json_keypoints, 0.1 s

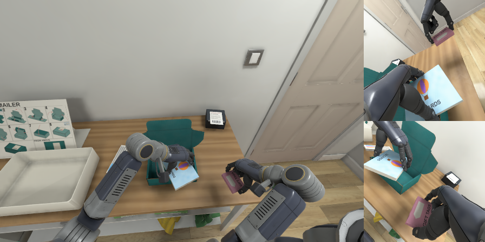R 349 -233 148, -1 21 -98, 96 26 5, 48, tips 15 5 124, 15 89 126, 6 45 63, -10 42 56, -22 42 51. L 420 -32 148, 2 -3 -100, -36 93 -3, 96, tips 15 12 123, 21 -104 125, 4 -102 126, -12 -102 122, -27 -96 107. Base. Camera 115 -9 708, 72 -7 -69, -10 -99 0
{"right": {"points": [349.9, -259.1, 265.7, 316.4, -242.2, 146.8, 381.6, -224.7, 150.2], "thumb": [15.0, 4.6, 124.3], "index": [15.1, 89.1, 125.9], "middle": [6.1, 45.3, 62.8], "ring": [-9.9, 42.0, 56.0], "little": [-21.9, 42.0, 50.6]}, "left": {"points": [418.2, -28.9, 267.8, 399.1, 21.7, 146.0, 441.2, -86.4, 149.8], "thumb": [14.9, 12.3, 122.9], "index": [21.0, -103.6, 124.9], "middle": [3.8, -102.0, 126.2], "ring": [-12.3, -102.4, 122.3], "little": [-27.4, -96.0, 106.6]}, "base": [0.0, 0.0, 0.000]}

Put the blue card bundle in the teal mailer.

{"right": {"points": [349.9, -258.6, 265.9, 323.8, -239.8, 147.4, 374.4, -226.2, 150.0], "thumb": [17.3, 37.9, 119.5], "index": [18.1, 57.3, 121.8], "middle": [6.1, 45.3, 62.7], "ring": [-10.4, 41.5, 56.8], "little": [-21.5, 42.0, 50.5]}, "left": {"points": [421.4, -27.1, 269.3, 401.4, 17.2, 147.6, 445.4, -78.1, 151.0], "thumb": [14.3, -24.5, 127.8], "index": [20.0, -91.9, 127.2], "middle": [4.6, -85.6, 126.7], "ring": [-11.7, -96.8, 123.4], "little": [-27.4, -96.5, 106.6]}, "base": [0.0, 0.2, 0.000]}
